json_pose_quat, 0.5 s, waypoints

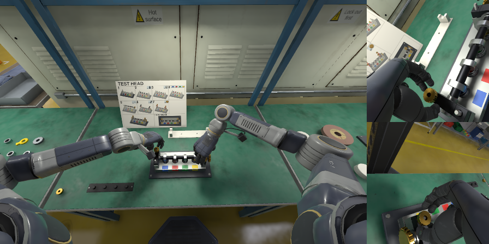R 394 -105 123, 0 0 -100, -71 70 0, 32, tips 15 24 125, 23 70 126, 6 70 125, -10 40 66, -22 39 60. L 447 126 121, -1 0 -100, -82 57 1, 32, tips 15 -23 124, 24 -71 125, 6 -70 125, -10 -40 66, -21 -39 60. Base. Camera 112 -1 710, 66 -1 -75, -2 -100 0
{"right": {"position": [0.394, -0.105, 0.123], "rotation": [0.000, 0.387, -0.922, -0.002], "gripper": 0.032, "thumb": [0.015, 0.024, 0.125], "index": [0.023, 0.070, 0.126], "middle": [0.006, 0.070, 0.125], "ring": [-0.010, 0.040, 0.066], "little": [-0.022, 0.039, 0.060]}, "left": {"position": [0.447, 0.126, 0.121], "rotation": [0.005, 0.461, -0.887, -0.001], "gripper": 0.032, "thumb": [0.015, -0.023, 0.124], "index": [0.024, -0.071, 0.125], "middle": [0.006, -0.070, 0.125], "ring": [-0.010, -0.040, 0.066], "little": [-0.021, -0.039, 0.060]}, "base": [0.000, 0.000, 0.000]}

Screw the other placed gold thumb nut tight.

{"right": {"rotation": [0.001, 0.710, -0.704, 0.000], "gripper": 0.020, "thumb": [0.015, 0.030, 0.125], "index": [0.023, 0.064, 0.126], "middle": [0.006, 0.065, 0.125], "ring": [-0.010, 0.040, 0.065], "little": [-0.021, 0.040, 0.059]}, "left": {"position": [0.449, 0.126, 0.121], "rotation": [0.001, 0.769, -0.639, -0.003], "gripper": 0.024, "thumb": [0.014, -0.027, 0.124], "index": [0.024, -0.067, 0.125], "middle": [0.007, -0.065, 0.125], "little": [-0.021, -0.039, 0.059]}}
